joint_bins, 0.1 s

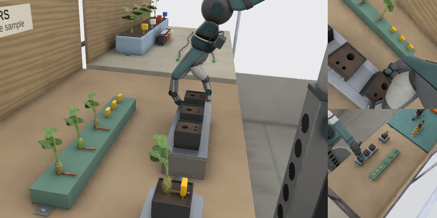R joints 94 16 105 43 -1, 40 -484 900, 2 36 -93, -6 -93 -36, 54, tips 16 13 124, 21 81 125, 4 82 125. Torso joints 490. Base. Camera 771 -493 1199, -91 -9 -41, -12 99 5

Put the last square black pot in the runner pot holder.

128 128 128 128 128 150 128 127 128 128 130 128 128 131 128 128 128 128 128
